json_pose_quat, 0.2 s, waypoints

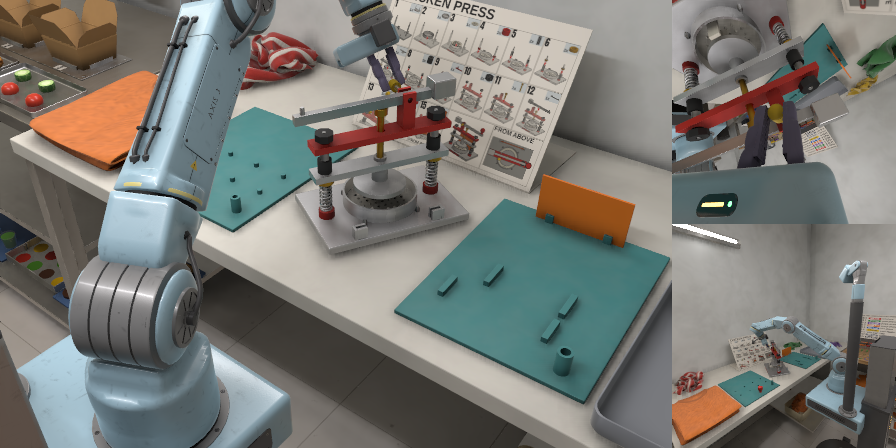R 673 83 1070, -5 -54 -84, 84 -48 26, 16. Base. Camera -245 -541 1580, 62 52 -59, 63 -78 -2
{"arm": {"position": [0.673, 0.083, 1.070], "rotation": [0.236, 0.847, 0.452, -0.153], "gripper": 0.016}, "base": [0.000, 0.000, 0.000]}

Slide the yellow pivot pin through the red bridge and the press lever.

{"arm": {"position": [0.671, 0.078, 1.070], "rotation": [0.232, 0.847, 0.453, -0.156], "gripper": 0.000}}
